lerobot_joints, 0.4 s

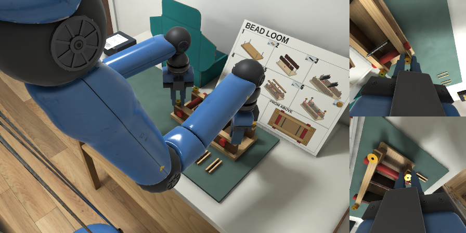R joints -2 14 93 0 -106 47, 517 -203 93, 0 0 -100, -72 -70 0, 19. L joints -23 20 84 0 -103 -110, 519 32 93, 0 0 -100, -73 68 0, 19. Torso joints 785. Base. Camera -16 -481 734, 51 51 -69, 70 -72 -1
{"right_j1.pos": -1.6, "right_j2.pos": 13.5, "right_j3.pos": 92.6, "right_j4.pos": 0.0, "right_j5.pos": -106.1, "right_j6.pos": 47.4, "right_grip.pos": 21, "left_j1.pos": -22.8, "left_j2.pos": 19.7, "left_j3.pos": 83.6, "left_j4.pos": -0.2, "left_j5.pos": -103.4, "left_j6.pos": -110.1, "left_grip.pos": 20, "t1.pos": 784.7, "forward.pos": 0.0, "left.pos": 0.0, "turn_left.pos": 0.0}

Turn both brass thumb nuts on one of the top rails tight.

{"right_j1.pos": -1.6, "right_j2.pos": 13.5, "right_j3.pos": 92.7, "right_j4.pos": 0.0, "right_j5.pos": -106.3, "right_j6.pos": 47.9, "right_grip.pos": 32, "left_j1.pos": -22.8, "left_j2.pos": 19.6, "left_j3.pos": 83.9, "left_j4.pos": -0.1, "left_j5.pos": -103.5, "left_j6.pos": -110.0, "left_grip.pos": 32, "t1.pos": 784.7, "forward.pos": -0.1, "left.pos": 0.1, "turn_left.pos": 0.0}
